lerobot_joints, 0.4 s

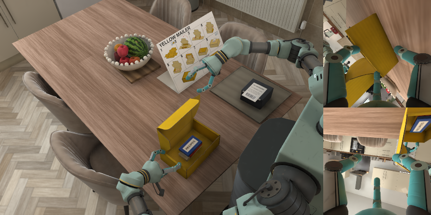R joints 61 57 -60 99 -82 50 56, 574 -181 246, 40 80 -46, -77 56 31, 80, tips 0 -48 147, 42 24 146, -42 24 147. L joints 44 43 -56 79 -84 80 73, 484 140 63, -8 -86 -51, 5 51 -86, 88, tips 0 52 146, 45 -26 146, -45 -26 146. Torso joints 360. Base. Camera 59 574 1127, 46 -47 -75, -78 -61 -9
{"right_j1.pos": 60.7, "right_j2.pos": 57.0, "right_j3.pos": -60.0, "right_j4.pos": 98.6, "right_j5.pos": -81.6, "right_j6.pos": 50.1, "right_j7.pos": 56.2, "right_grip.pos": 56, "right_thumb_x.pos": 0.0, "right_thumb_y.pos": -47.9, "right_thumb_z.pos": 146.6, "right_index_x.pos": 41.8, "right_index_y.pos": 24.0, "right_index_z.pos": 146.3, "right_middle_x.pos": -41.8, "right_middle_y.pos": 23.7, "right_middle_z.pos": 146.9, "left_j1.pos": 44.1, "left_j2.pos": 43.3, "left_j3.pos": -56.2, "left_j4.pos": 79.1, "left_j5.pos": -83.7, "left_j6.pos": 79.5, "left_j7.pos": 72.7, "left_grip.pos": 62, "left_thumb_x.pos": 0.0, "left_thumb_y.pos": 52.3, "left_thumb_z.pos": 146.2, "left_index_x.pos": 45.4, "left_index_y.pos": -26.1, "left_index_z.pos": 146.5, "left_middle_x.pos": -44.9, "left_middle_y.pos": -26.2, "left_middle_z.pos": 146.5, "t1.pos": 360.5, "forward.pos": 0.0, "left.pos": 0.0, "turn_left.pos": 0.0}

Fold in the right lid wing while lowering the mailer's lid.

{"right_j1.pos": 47.9, "right_j2.pos": 58.1, "right_j3.pos": -60.4, "right_j4.pos": 103.8, "right_j5.pos": -106.5, "right_j6.pos": 25.2, "right_j7.pos": 108.3, "right_grip.pos": 56, "right_thumb_x.pos": 0.0, "right_thumb_y.pos": -48.0, "right_thumb_z.pos": 146.6, "right_index_x.pos": 42.6, "right_index_y.pos": 23.5, "right_index_z.pos": 146.2, "right_middle_x.pos": -41.8, "right_middle_y.pos": 23.6, "right_middle_z.pos": 147.0, "left_j1.pos": 43.7, "left_j2.pos": 42.9, "left_j3.pos": -57.3, "left_j4.pos": 78.4, "left_j5.pos": -85.5, "left_j6.pos": 78.5, "left_j7.pos": 72.8, "left_grip.pos": 51, "left_thumb_x.pos": 0.0, "left_thumb_y.pos": 52.3, "left_thumb_z.pos": 146.2, "left_index_x.pos": 41.0, "left_index_y.pos": -1.9, "left_index_z.pos": 144.3, "left_middle_x.pos": -42.1, "left_middle_y.pos": -7.8, "left_middle_z.pos": 145.4, "t1.pos": 360.5, "forward.pos": 0.0, "left.pos": 0.0, "turn_left.pos": 0.0}
